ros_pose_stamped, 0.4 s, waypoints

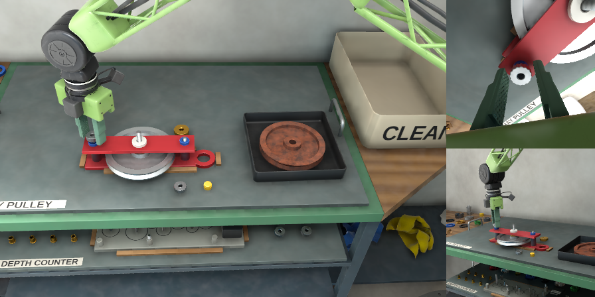R 1058 132 84, 0 0 -100, -98 19 0, 36. Camera 567 758 775, 21 -70 -68, -94 -33 4
pose: {position: {x: 1.0576, y: 0.1322, z: 0.0843}, orientation: {x: 0.638, y: -0.770, z: 0.000, w: 0.001}}
gripper: {position: 0.0360}

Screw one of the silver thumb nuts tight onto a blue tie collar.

pose: {position: {x: 1.0575, y: 0.1321, z: 0.0843}, orientation: {x: 0.857, y: -0.516, z: 0.000, w: 0.001}}
